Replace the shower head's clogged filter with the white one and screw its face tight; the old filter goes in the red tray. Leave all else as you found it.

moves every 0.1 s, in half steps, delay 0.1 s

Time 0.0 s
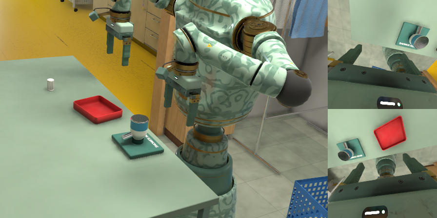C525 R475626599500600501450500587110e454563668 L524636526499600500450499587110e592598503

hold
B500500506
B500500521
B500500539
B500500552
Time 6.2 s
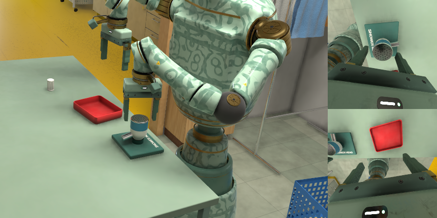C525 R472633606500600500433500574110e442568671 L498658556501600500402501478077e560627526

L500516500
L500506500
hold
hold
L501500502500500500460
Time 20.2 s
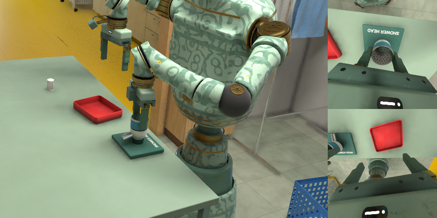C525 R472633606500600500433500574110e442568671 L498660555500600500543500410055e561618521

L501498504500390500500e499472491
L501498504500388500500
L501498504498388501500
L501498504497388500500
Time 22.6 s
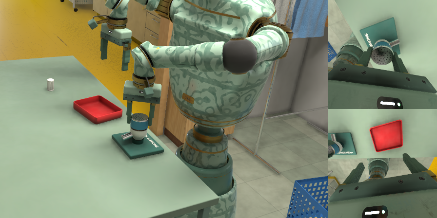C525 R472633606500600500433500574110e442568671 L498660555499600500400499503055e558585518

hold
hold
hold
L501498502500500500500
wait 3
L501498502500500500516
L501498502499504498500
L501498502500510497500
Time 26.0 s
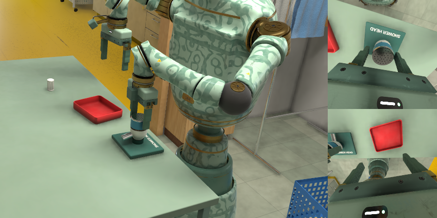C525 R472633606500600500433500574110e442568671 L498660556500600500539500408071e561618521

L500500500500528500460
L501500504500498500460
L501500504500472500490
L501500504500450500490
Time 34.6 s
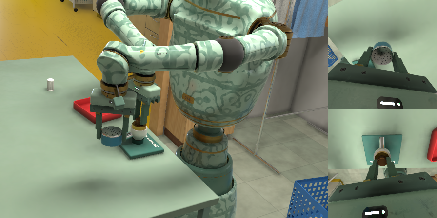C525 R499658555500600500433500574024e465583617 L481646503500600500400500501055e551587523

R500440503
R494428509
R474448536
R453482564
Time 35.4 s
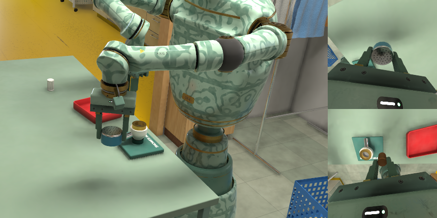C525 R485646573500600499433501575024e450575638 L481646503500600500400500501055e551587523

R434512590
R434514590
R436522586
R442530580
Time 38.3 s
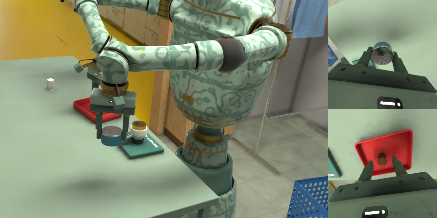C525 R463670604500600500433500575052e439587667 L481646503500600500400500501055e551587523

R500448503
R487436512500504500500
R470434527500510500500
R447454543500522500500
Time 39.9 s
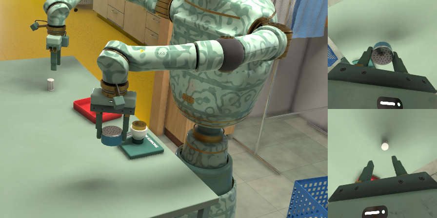C525 R412657644500600499503501600052e445586707 L481646503500600500400500501055e551587523

R480520517
R492514506
R498506501
hold
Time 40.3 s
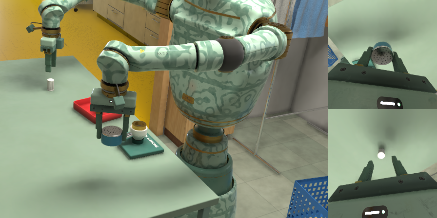C525 R410660647500600500506500600052e445587707 L481646503500600500400500501055e551587523

hold
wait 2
R502508499
R500518497
R500528497
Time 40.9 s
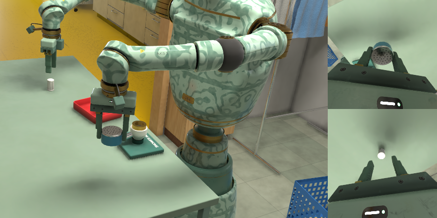C525 R410662646500600500505500600052e445587707 L481646503500600500400500501055e551587523

R502534496e494500485
R502538496e494502485
R502536499e496510491
R501530502
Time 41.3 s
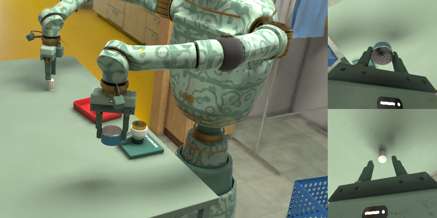C525 R410669646500600500506500600052e444588704 L481646503500600500400500501055e551586523

R500520500
R500510500
R501504502
hold
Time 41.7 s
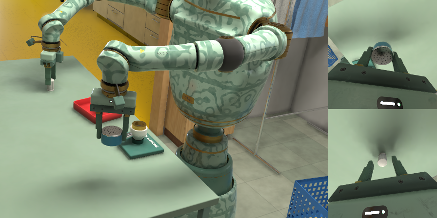C525 R410673646500600500505500600052e443590703 L481646503500600500400500501055e551587523

hold
R501500502500500500467
hold
hold
R502498499
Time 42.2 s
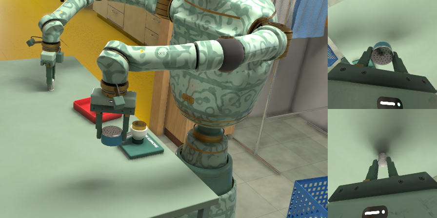C525 R410673646500600500505500600025e443590704 L481646503500600500400500501055e551587523

hold
R500498500501500502494
hold
R501498502500500500500
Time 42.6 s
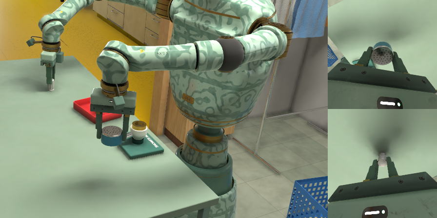C525 R410673646500600500506500600025e443590703 L481646503500600500400500501055e551587523

hold
R501496502
R502484499
R505466496
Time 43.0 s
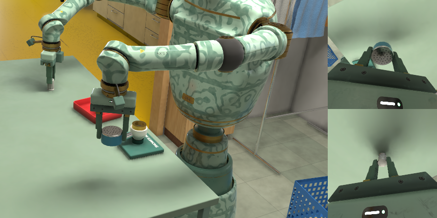C525 R410672646500600500506500600025e443589704 L481646503500600500400500501055e551587523

R518450484
R535442467
R556452444
R570468429
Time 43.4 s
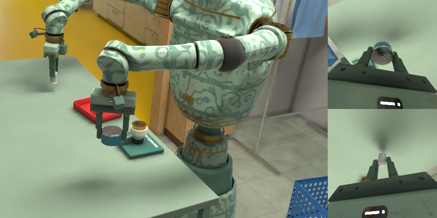C525 R417661639500600500506500600025e443586703 L481646504500600500400500501055e551587523

R577478422
R581478421
R581478421
R580480422
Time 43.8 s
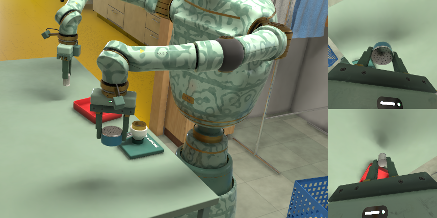C525 R433657622499600500506500600025e440583692 L481646503500600500400500501055e551587523

R580480422e491480427
R580478422
R581478421
R580480422499500498500
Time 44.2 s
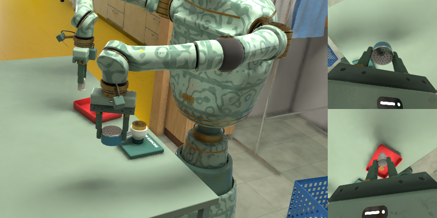C525 R449652606499600501506499600025e439580675 L481646503500600500400500501055e551587523

R580478422
R580478422
R580478422
R580478422
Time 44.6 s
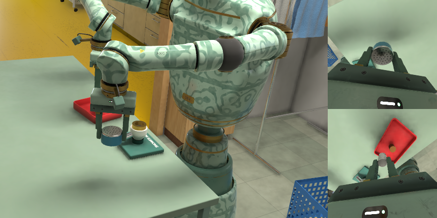C525 R466648589500600501506499600025e442578655 L481646503500600500400500501055e551587523

R580480422
R581482424
R580484422
R580486422
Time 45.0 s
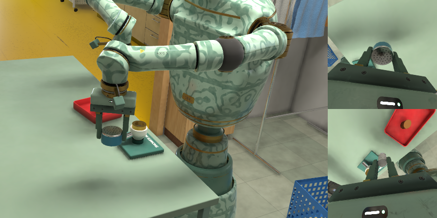C525 R482644572500600501506499600025e451576636 L481646503500600500400500501055e551587523

R576494427
R568500433
R551508448
R534514465
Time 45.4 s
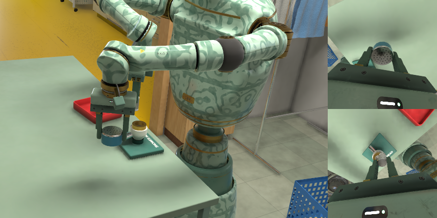C525 R497644558500600501506499600025e462577620 L481646503500600500400500501055e551587523

R517518483
R507520492
R503514498
R502506499
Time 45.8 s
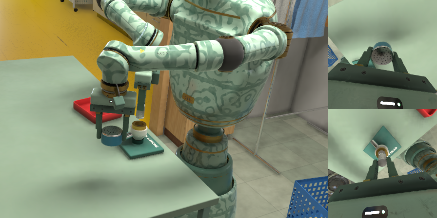C525 R499648556500600500506500600025e465580618 L481646503500600500400500501055e551587523

hold
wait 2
R500502500
R500506500
R500508500
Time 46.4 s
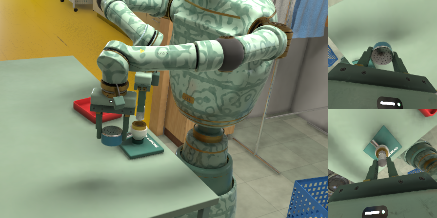C525 R499649555500600500506500600025e465581617 L481646503500600500400500501055e551587523

R502508499
R502510499
R500510500
R501510502
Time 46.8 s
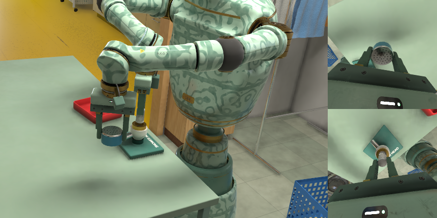C525 R499651555500600500506500600025e465582617 L481646503500600500400500501055e551587523

R501510502
R501510502
R500510500
R500506500
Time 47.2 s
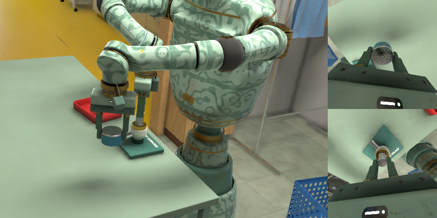C525 R499654555500600500506500600025e465583617 L481646503500600500400500501055e551587523

R501504502
hold
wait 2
R500512500
R501524502
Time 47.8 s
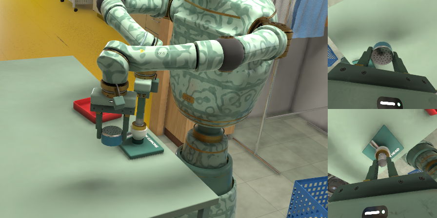C525 R499654555500600500506500600025e465584617 L481646503500600500400500501055e551587523

R501530502
R501532502
R501530502
R501524502
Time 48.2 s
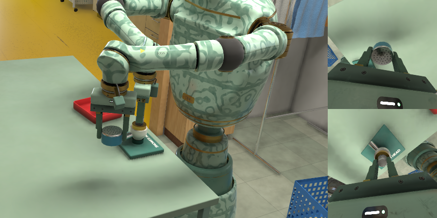C525 R499659555500600500506500600025e465587616 L481646503500600500400500501055e551587523

hold
R501510502
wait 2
R500506500
R500502500500500500521
R501500502
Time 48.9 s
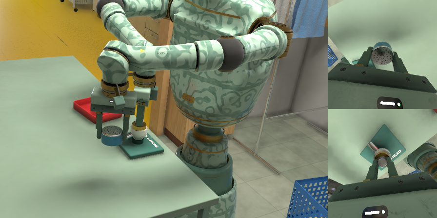C525 R499660555500600500506500600025e465587616 L481646504500600500400500501055e551587523

R501496502
R501488502
R501482502
R501470502
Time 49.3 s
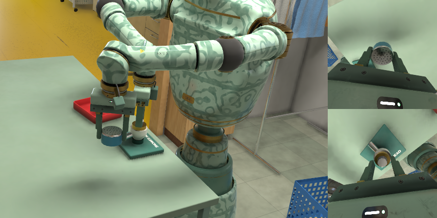C525 R499659555500600500506500600046e465586617 L481646503500600500400500501055e551587523

R500456503
R489440513
R476434528 L502498503
R457450549 L505498514
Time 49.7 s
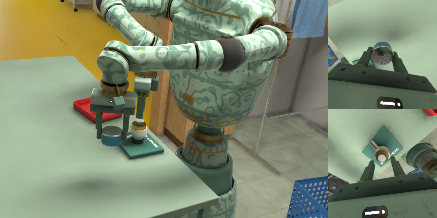C525 R497649557500600500506500600046e462579620 L481646503500600500400500501055e551587523

R439474566 L508500529
R431486575e440492578 L515500548
R429490576 L521498566
R430492578 L527498582
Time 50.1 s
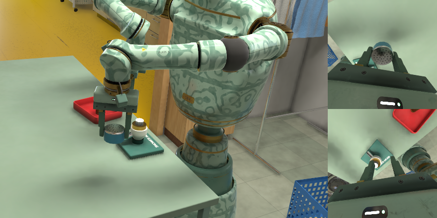C525 R485643570500600499506501600046e450576636 L483646511500600499400500501055e556584519

R430492578 L533500592
R428492577 L533500597
R429492576 L532500598
R439492569 L532500598
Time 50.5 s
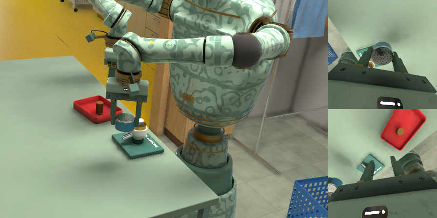C525 R472642584500600499506501600046e444574650 L489646527500600499400500501055e560581517

R448494558 L531502596
R462496543 L527502584
R474498529 L523506570
R488498514 L516512550
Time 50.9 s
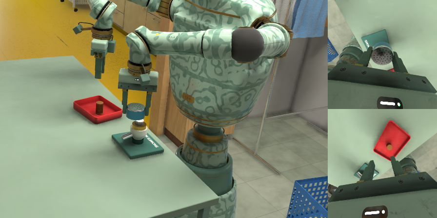C525 R461641597500600499506501600046e441574665 L495647547500600499400500501055e561577518

L510518535
L508520521
L505518511
L502512506
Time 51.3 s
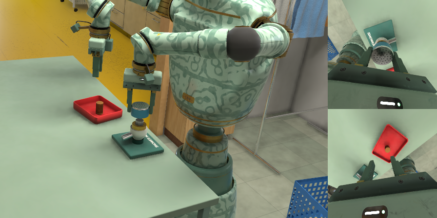C525 R459640598500600500506500600046e441573667 L498650555500600500400500501055e559578519

L501506502
hold
hold
hold
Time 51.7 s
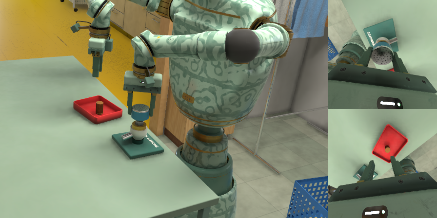C525 R459640598500600500506500600046e441573667 L498652555500600500400500501055e559579519

L501502502
L500506503
L500510503
L500510500
L501510502
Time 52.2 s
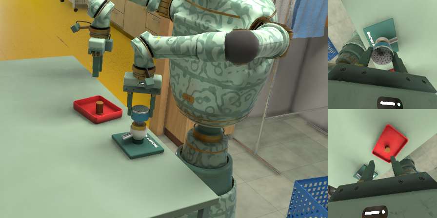C525 R459640598500600500506500600046e441573667 L498654555500600500400500501055e558580519

L501510502
L501510502
L500510500
L501510502
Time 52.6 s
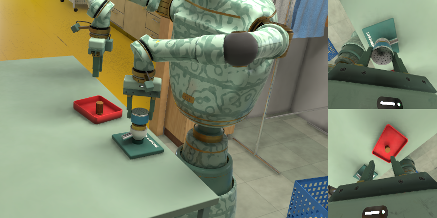C525 R459640598500600500506500600046e441573667 L498656555500600500400500501055e558582519

L501510502
L501510502
L500510500
L500510500
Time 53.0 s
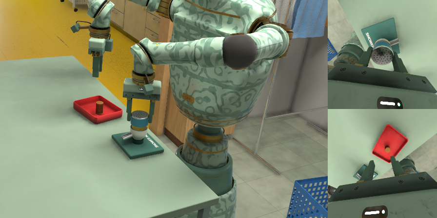C525 R459640598500600500506500600046e441573667 L498658555500600500400500501055e557583519

L501510502
L501508502
L500498500
hold
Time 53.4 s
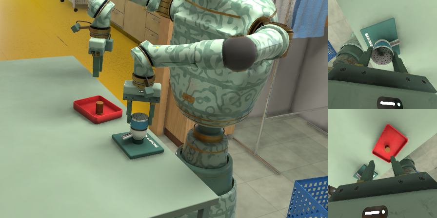C525 R460640598500600500506500600046e441573667 L498660555500600500400500501055e558584519

hold
hold
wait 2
L501500502499522498500
L501500502500550500500
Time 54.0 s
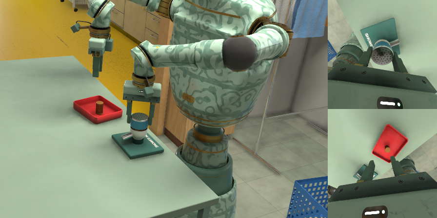C525 R459640598500600500506500600046e441573667 L498660555500600500400500503055e558584519

L501502502502580499500
L501502502502600499500
L501502502502610499500
L501502502502612499500
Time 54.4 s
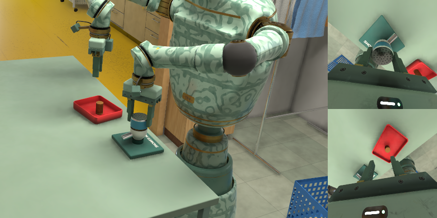C525 R459640598500600500506500600046e441573667 L498660555499600500420500560055e559589518

L501502502502614499500
L501502502502614499500
L501502502502612499500
L501502502500612497500
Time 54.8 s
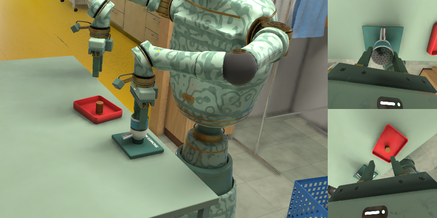C525 R459640598500600500506500600046e441573667 L498660555499600500489500599055e560595517

L501502502500614497500e501534502
L501502502502614499500
L501502502502612499500
L501502502502612499500
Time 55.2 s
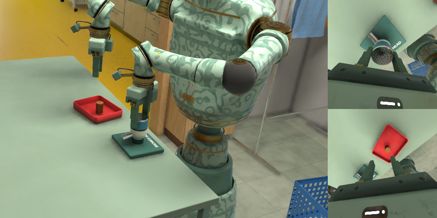C525 R459640598500600500506500600046e441573667 L498660555499600500565501576055e560602517

L501502502502614499500
L501502502500614497500e500536507
L501502502500612497500
L501502502500612497500
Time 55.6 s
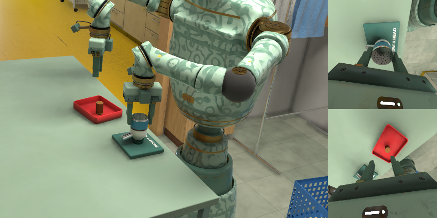C525 R459640598500600500506500600046e441573667 L498660555499600500600501504055e561608518

L501502502500612497500
L501502502500612497500
L501502502500614497500
L501502502500614497500e498532514
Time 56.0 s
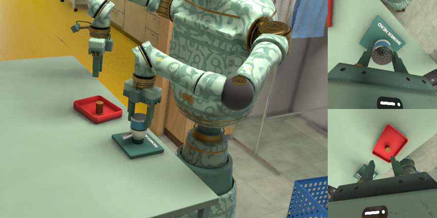C525 R459640598500600500506500600046e441573667 L498660555498600500578501437055e562613519

L501502502499612496500
L501502502500612497500
L501502502499612498500
L501502502499614498500e496534518
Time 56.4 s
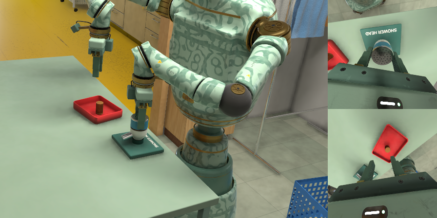C525 R459640598500600500506500600046e441573667 L498660555499600501497501400055e562620522

L501502502499614498500
L501502502499610498500
L501502502500590500500
L500502500500564500500
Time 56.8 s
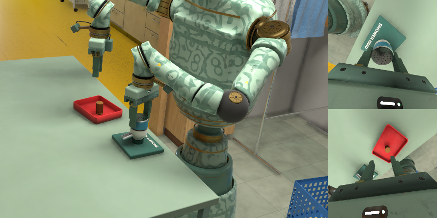C525 R459640598500600500506500600046e441573667 L498660555500600500426500432055e561626525

L500502500500536500500
hold
hold
hold
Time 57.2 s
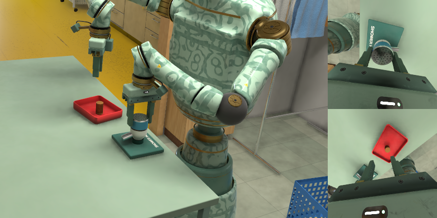C525 R459640598500600500506500600046e441573667 L498660555500600500413500451055e561627526

L500500503499494498516
L500500503499486498500
L501498502500468500500e499496498
L502498499501450502500
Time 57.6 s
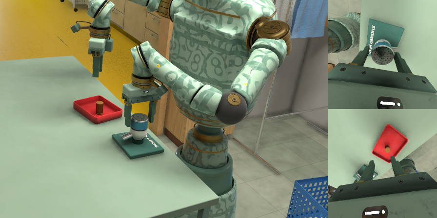C525 R459640598500600500506500600046e441573667 L498660556500600500417500445071e561626526

L503498500500424500500
L500498500498402501500
L500498500498392501500e499472486
L500498500500390500500
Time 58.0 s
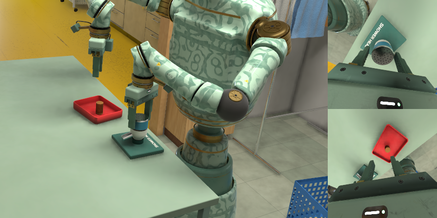C525 R459640598500600500506500600046e441573667 L498660555500600500462500407071e561621523

L501498502500390500500
L501500502498390501500
L501500502498390501500e501478492
L500498500500390500500
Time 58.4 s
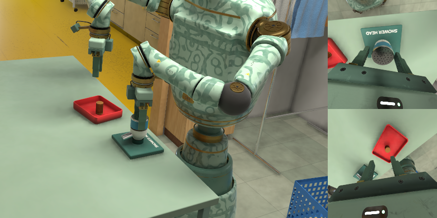C525 R459640598500600500506500600046e441573667 L498660556500600500540500409071e561615520

L500498500500390500500
L502498499498390501500
L503498500498392501500
L501498502500392500500
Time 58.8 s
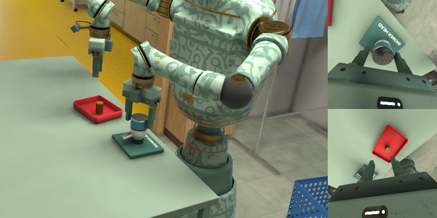C525 R459640598500600500506500600046e441573667 L498660555500600500594500466071e561609519

L501500502500390500500e496476495
L500500500500390500500
L500498500500390500500
L500496500500390500500
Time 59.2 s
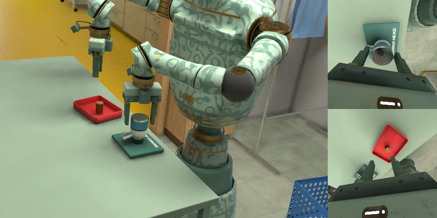C525 R459641598500600500506500600046e441574667 L498660556500600500594500534071e561605518

L501498502499390498500
L501500502499390498500e497476500
L500500500498390501500
L502498499498394501500
